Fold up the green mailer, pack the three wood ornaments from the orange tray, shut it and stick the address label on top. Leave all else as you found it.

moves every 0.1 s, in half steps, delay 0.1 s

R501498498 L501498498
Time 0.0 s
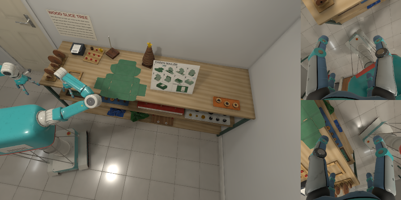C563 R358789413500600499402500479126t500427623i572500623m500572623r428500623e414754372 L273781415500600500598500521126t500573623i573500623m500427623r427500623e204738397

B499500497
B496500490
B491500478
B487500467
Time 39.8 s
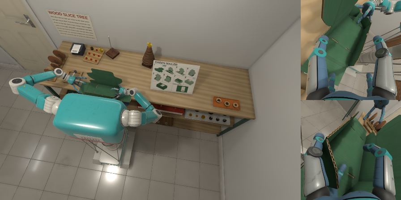C563 R430834434411542519520497598126t500420619i546500623m500584616r474500623e526816370 L358819444580559487556419481126t500573623i573500623m500427623r427500623e277756398

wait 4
L500500500
hold
hold
Lt500499500i513500493m500501500r488500494
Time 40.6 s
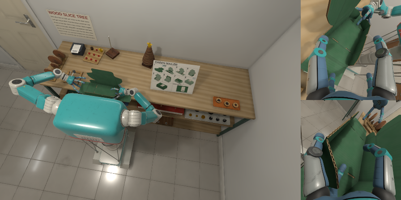C563 R430834434411542519520497598126t500420619i546500623m500584616r474500623e526816370 L358819444580558486555419482126t500573623i573500623m500427623r427500623e277757398

L501500503t500483505i515500492m500516505r485500492
Lt500477506i514500492m500517505r486500492
Lt500479504i510500492m500517504r489500492
Lt500487502i506500495m500517503
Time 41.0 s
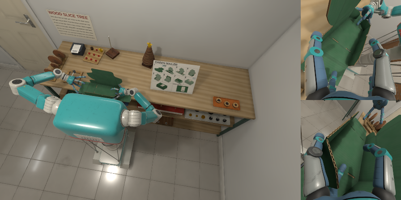C563 R430834434411542519520497598126t500420619i546500623m500584616r474500623e526816370 L358819444580558486555419482096t500552629i588500615m500443628r412500615e277757398

Lt500492500m500517502
Lt500494499m500517500
Lt500494498m500517499
Lt500492498m500517499
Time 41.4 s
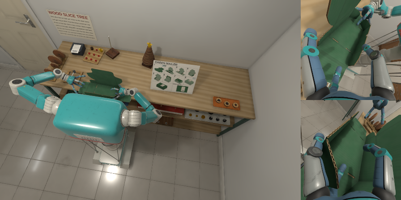C563 R430834434411542519520497598126t500420619i546500623m500584616r474500623e526816370 L358819444580558486555419482066t500542628i592500612m500463629r408500611e277757398

Lt500489497m500517497
Lt500489496m500516496
Lm500516495
L499504502498500499500m500515494
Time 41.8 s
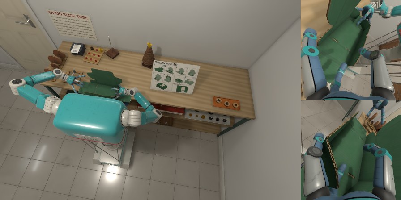C563 R430834434411542519520497598126t500420619i546500623m500584616r474500623e526816370 L358819444580558486555419482037t500530625i592500612m500480626r408500611e277757398

L499528515493498492500t500499499m500515493
L501554528488494484500m500514492
L506560531488494484500m500514491
L514552525490496485500m500513491
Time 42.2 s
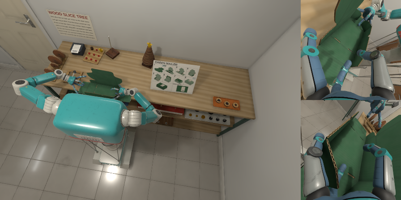C563 R430834434411542519520497598126t500420619i546500623m500584616r474500623e526816370 L359829448585550485548413489015t500528623i592500612m500500617r408500611e280768402

L529536513m500512490
L543524500497498496500m500511489
L550516495m500510489
L546514495m500507491e516512517
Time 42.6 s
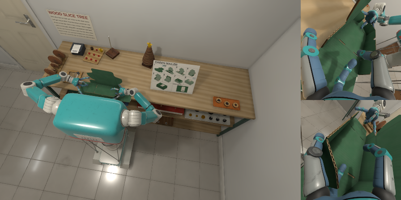C563 R430834434411542519520497598126t500420619i546500623m500584616r474500623e526816370 L366835449588545484545411492003t500528623i592500612m500512606r408500611e285776405

L529508497m500504493
Lt500499500m500502494
Lt500498499m500501495
L499498502t500497498m500501495r500500501
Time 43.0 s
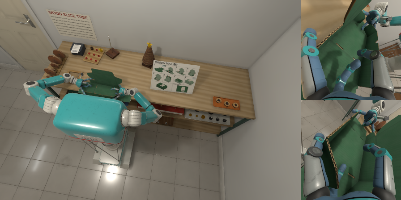C563 R430834434411542519520497598126t500420619i546500623m500584616r474500623e526816370 L371836449588546484545411492000t500527623i592500611m500517596r407500611e286776407

Lt500497498m500501495
Lt500497498m500501495
Lt500497498m500500495r503500502
Lt500498498m500500495r497500497
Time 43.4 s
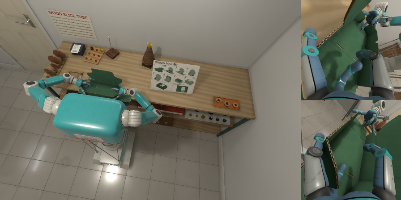C563 R430834434411542519520497598126t500420619i546500623m500584616r474500623e526816370 L371836449588546484545411492000t500524620i592500611m500518590r407500611e286776407

L498500504m500500495r496500496
Lt500499499m500500495r498500498
L499498502m500500495r502500501
Lm500499495r503500502
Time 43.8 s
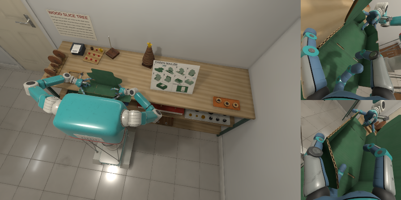C563 R430834434411542519520497598126t500420619i546500623m500584616r474500623e526816370 L370836449588546485545411492000t500522619i592500611m500518584r405500609e286776407

Lm500499496r509500507
Lm500499497r513500509
Lr515500509
Lr515500508
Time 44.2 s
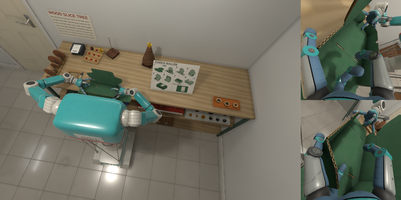C563 R430834434411542519520497598126t500420619i546500623m500584616r474500623e526816370 L370836449588546485545411492000t500522619i592500611m500517579r418500618e286776407

Lr516500507
Lr516500506
Lr516500505
Lr517500504
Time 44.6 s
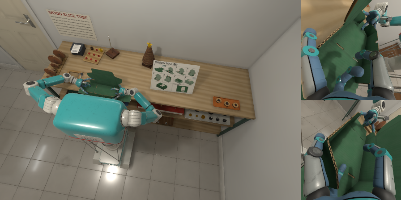C563 R430834434411542519520497598126t500421620i546500623m500584616r474500623e526816370 L370836449588546484545411492000t500522619i592500611m500517579r431500624e286776407

Lr517500504
Lr517500503
Rr485500502 Lr516500502
Rr484500502
